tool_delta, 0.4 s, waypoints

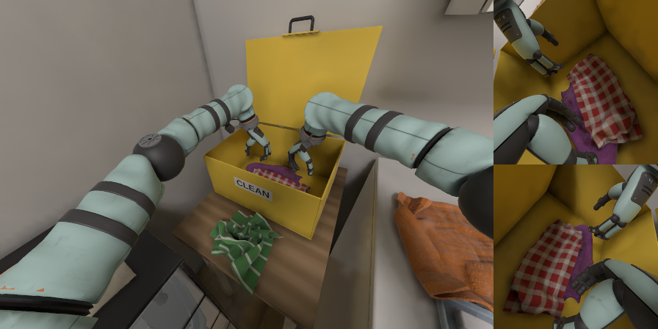R 139 355 394, 24 94 -24, -53 33 78, 44, tips 12 11 104, 18 67 105, 3 68 106. L -6 354 492, -31 94 13, -92 -33 21, 40, tips 12 -13 104, 18 -65 105, 4 -66 105. Base. Head 20 22. Camera 473, -6 62 78, 99 10 0

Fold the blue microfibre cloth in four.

R500498500500500500501t500500500i500500500m500500500 L502499499500500500499t500500500i500501500m500501500 B500500500
